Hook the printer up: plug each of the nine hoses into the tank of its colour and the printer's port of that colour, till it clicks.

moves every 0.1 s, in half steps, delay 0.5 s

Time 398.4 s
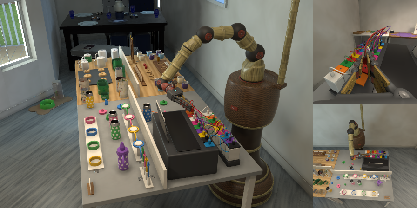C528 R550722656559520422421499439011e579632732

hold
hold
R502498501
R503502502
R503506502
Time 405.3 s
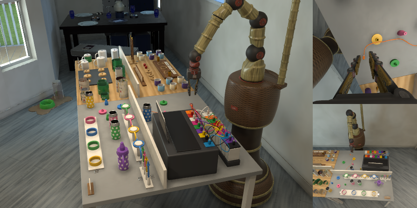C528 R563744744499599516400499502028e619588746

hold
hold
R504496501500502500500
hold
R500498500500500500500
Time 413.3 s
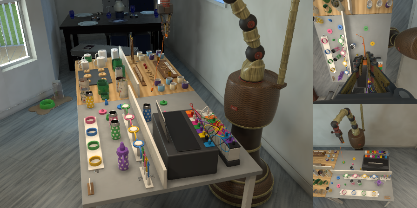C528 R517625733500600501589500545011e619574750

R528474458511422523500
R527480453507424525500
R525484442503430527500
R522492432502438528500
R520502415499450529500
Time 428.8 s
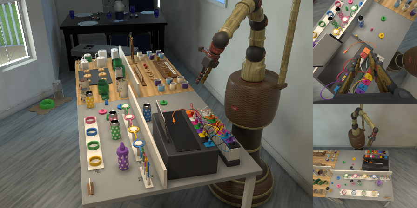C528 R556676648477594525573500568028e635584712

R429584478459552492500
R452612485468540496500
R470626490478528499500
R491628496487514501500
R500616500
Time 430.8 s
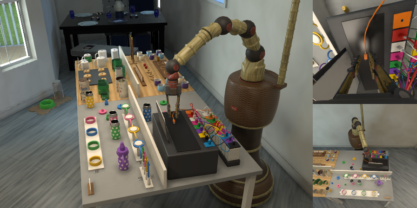C528 R523723636501598478600500505028e601612708

R503506510
R503506507
R502506504
R502508501
R502508501
R500508503
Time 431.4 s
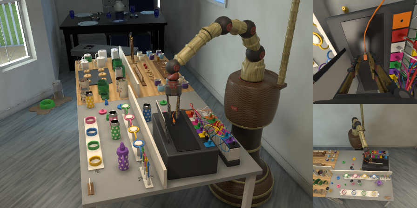C528 R524724636501598479600500505028e601612708

R500506503500500500500
R502506504
R500506503
R500508503
R502508501
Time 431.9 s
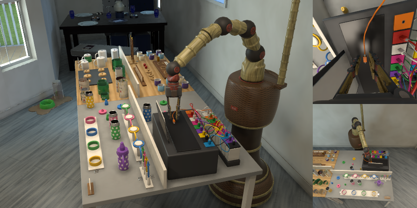C528 R524727637501598479600500505028e601613708

R500496503
hold
R502496501
hold
R503496502
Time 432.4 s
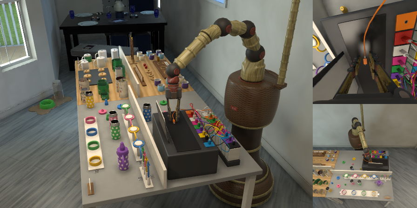C528 R524729637501598479600500505029e600614707

hold
R500496503500500500472
hold
R500498503
hold
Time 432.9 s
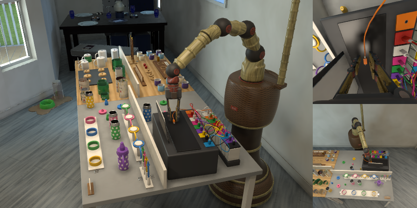C528 R524729637501598479600500505028e600614707

hold
hold
hold
hold
hold
hold
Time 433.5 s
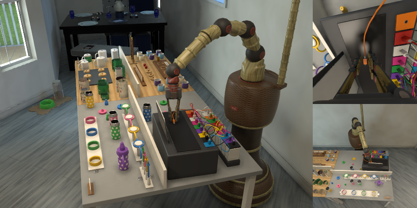C528 R524729637501598479600500505015e600614707

hold
hold
hold
hold
hold
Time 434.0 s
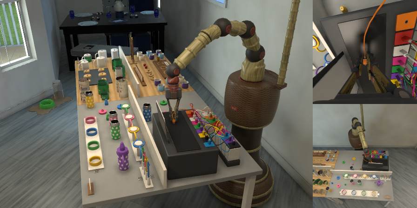C528 R524729637501598479600500505012e600614707

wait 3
R503496502
hold
R502494504
hold
R500496503
R500496503
R505472506
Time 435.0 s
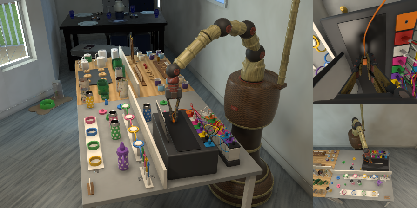C528 R524729637501598479600500505011e600614707

R513438512
R533412526500512500500
R554408542500528500500
R557418544500548500500
R547432534501562498500
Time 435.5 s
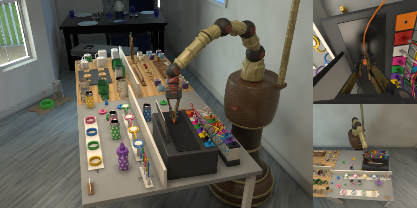C528 R524726637501598479600500505011e601613708

R534446525502570497500
R526452519501572498500
R526452519501572498500
R528448520500572500500
R528444520500572500500
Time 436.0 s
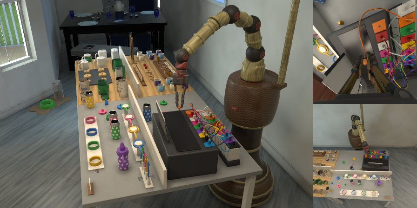C528 R536706646493598480595501469011e615595717

R526444519500574500500
R524446518501574498500
R523448516501572498500
R521448518502572494500
R522448521501572488500
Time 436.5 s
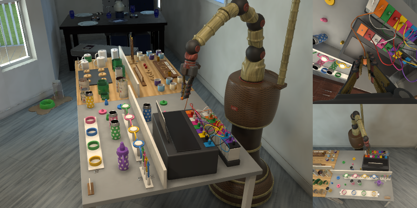C528 R542695650484598487563500422011e627585722

R519450519500570480500
R516450519496568475500
R515454521492566470500
R516454522487564466500
R517454525483562465500
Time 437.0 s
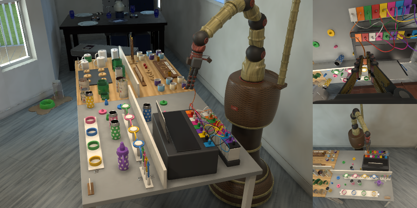C528 R548682654483599499504500400011e633581723

R518452526479560465500
R520448530471556464500
R524448535464550461500
R525480538457536461500
R520524534452520460500
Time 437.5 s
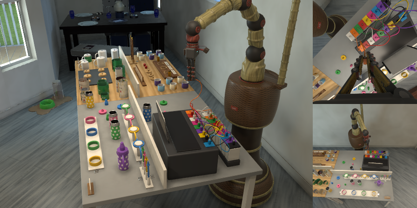C528 R552670659510599493444500417011e628580725

R505562524452506460500
R492578511453502463500
R486584505453500466500
R489582505453500466500
R494578505455500467500
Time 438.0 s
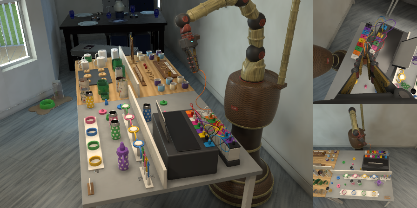C528 R557665666532585459421499438011e627578738

R494580505455502467500
R492590501458502472500
R490604500466502475500
R487608498479500485500
R485606497
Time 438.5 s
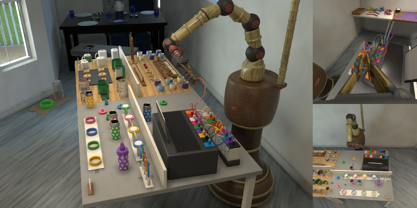C528 R554686668554549431421500438011e603595740

R485588497
R488570496
R492540497
hold
hold
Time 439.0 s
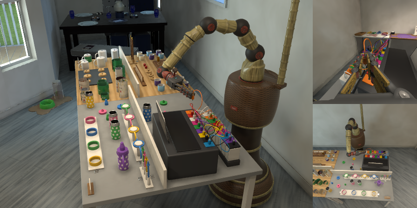C528 R550712668560520423421500438011e582624739

hold
hold
hold
R501498498
R502498497
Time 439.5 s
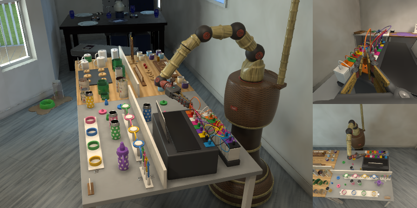C528 R548722667560521422421499439011e578631738

hold
hold
hold
hold
R504500501
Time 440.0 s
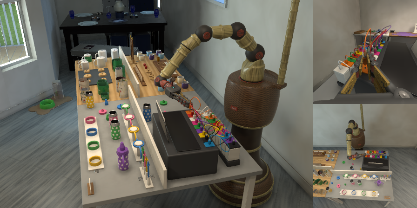C528 R548722667560521423421499439011e578632738

R504504501
R504506501
R503506500
R503508500
R503508500
R504508501
R504508501
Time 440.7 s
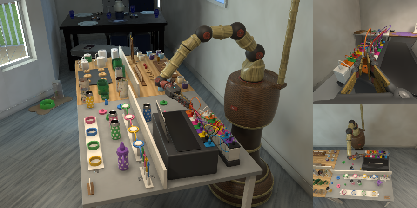C528 R548723667560521423421499439011e578632737

R506508499
R506510499502500501500
R507512497503500502500
R507516497
R507518497
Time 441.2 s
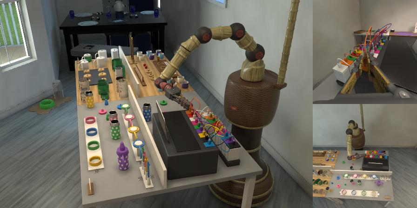C528 R548726667560521423421499439011e577634737

R507522497
R507526497
R507528497506500502500
R507532497
R508536496
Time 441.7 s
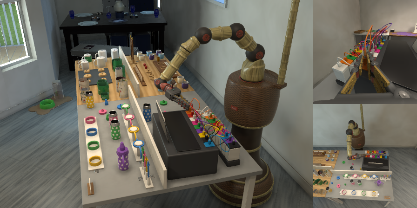C528 R548726667560520422421498439011e577636737

R501496498500500500500
hold
hold
hold
hold
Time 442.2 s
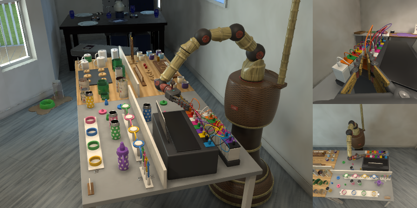C528 R548728667560519422421498438011e576638737

hold
R504496501500500500500
hold
hold
hold
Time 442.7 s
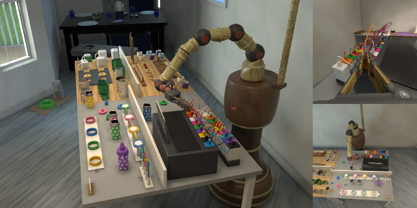C528 R548728667561519423421499438011e576637737

hold
hold
hold
hold
R503496500500500500513
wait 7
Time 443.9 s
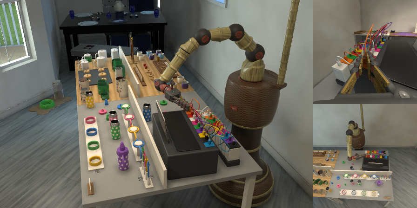C528 R548728667560519423421499438012e576637737

R491478516499500502536
R479458529
R474430536
R480410530
R488388521505500504500
R497376510510500507500
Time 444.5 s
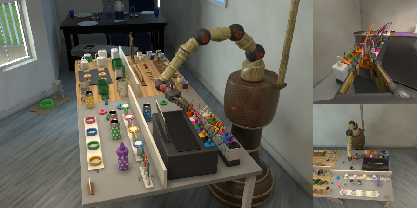C528 R548728667560519423421499438024e576637738

R502374504513500509500
R503384502513500509500
R502400501510498507500
R500414500508498506500
R503436500
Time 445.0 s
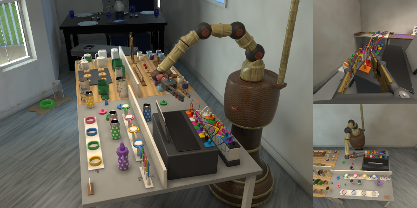C528 R542704675559523423421499439053e582620743

R503450500503500502500
R504472501
hold
hold
hold
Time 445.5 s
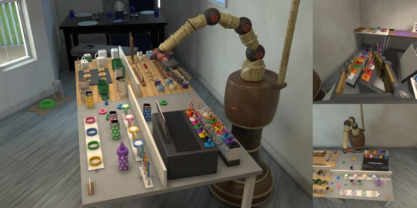C528 R542681675558533425421499439060e592604744

hold
hold
hold
hold
hold
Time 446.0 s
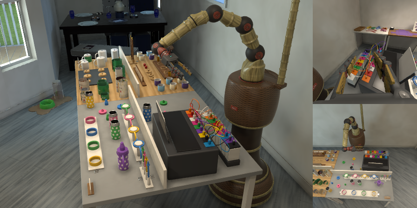C528 R542676675557534426421499439060e593602744

hold
hold
hold
hold
hold
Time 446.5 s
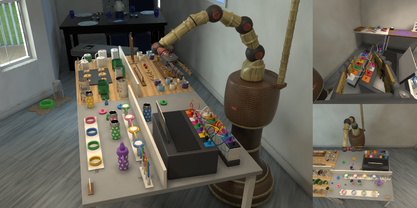C528 R542676675557534426421499439060e593602744

hold
hold
hold
hold
hold
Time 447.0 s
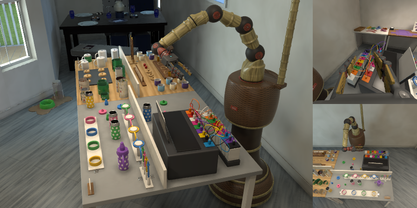C528 R542677675558534426421499439060e593602744

done
